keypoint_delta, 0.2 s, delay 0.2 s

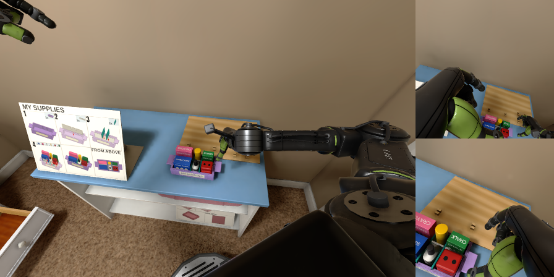R 47 499 394, -31 95 6, 17 0 99, 49, tips 15 4 125, 15 91 126, 6 44 75, -10 40 66, -22 39 60. L -246 71 277, 72 67 19, 32 -8 -94, 50, tips 15 -2 125, 16 -91 126, 6 -44 74, -10 -41 66, -21 -39 60. Base. Head -25 48. Camera 1422, 0 75 67, 100 0 0

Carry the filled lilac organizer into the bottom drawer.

R496507501510503502507504492t500500500i500499500m500500499r500500500l501501500 L525581537466528497487520472t500497500i500503500m500500500r500500500l500500500 B500500500
